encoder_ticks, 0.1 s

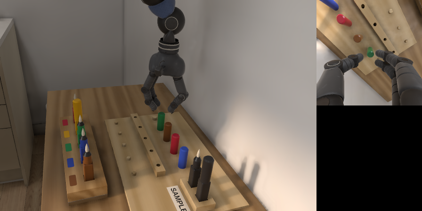R joints 118 -1 -129 83 -54 33 23, 833 117 102, -1 0 -100, -87 49 0, 32, tips 0 -28 176, 15 26 178, -15 27 178. Torso joints 591. Camera 719 -651 517, 11 87 -47, 99 -9 6
3393,2041,576,2989,1434,2421,2308,32,0,-28,176,15,26,178,-15,27,178,591

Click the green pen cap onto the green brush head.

3392,2042,576,2991,1435,2414,2311,32,0,-29,176,15,27,177,-15,28,178,591
